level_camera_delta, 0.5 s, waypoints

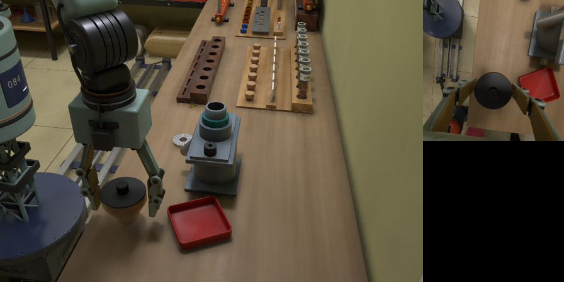R -168 580 616, 0 100 0, 99 0 -15, 108. Camera 637, 1 57 82, 100 -1 0

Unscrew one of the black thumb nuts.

R508422502500500500500
